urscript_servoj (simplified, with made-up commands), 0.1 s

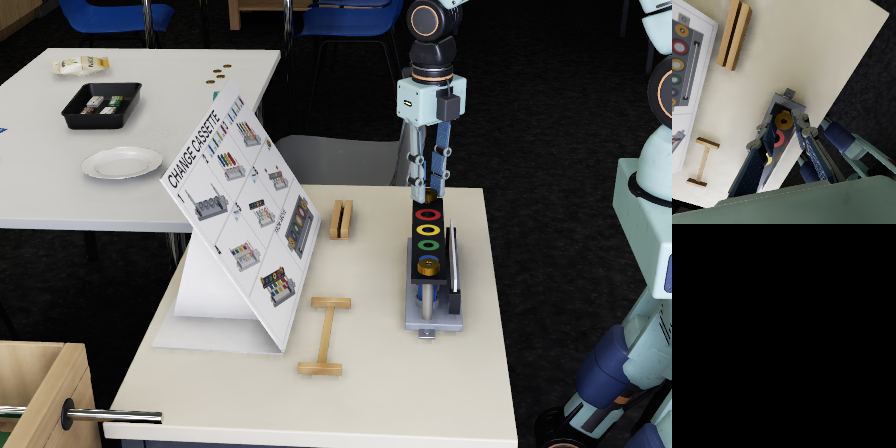R joints 39 26 8 122 -6 33 -157, 373 -211 916, 1 1 -100, -77 -64 -1, 29. Torso joints 387. Base. Camera 408 1173 1548, 8 -89 -45, -100 -8 -2
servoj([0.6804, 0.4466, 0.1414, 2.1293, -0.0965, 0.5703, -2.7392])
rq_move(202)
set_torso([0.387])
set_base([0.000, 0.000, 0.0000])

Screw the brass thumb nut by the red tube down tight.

servoj([0.5865, 0.4436, 0.0365, 2.1285, -0.0265, 0.5708, -2.3801])
rq_move(219)
